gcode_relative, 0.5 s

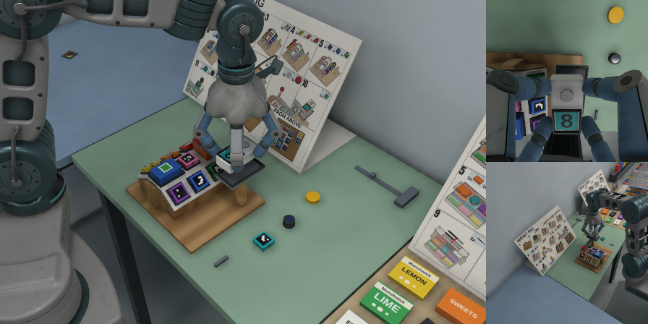R 469 -8 149, 0 0 -100, -68 -73 0, 55, tips 0 -38 156, 37 0 156, 0 37 157, -37 0 156. Base. Camera 16 -527 747, 49 55 -67, 74 -67 -1

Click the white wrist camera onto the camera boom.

G91 G1 X0.8 Y-5.3 Z-6.8 A0.2 B-0.2 C-1.9 S40.8
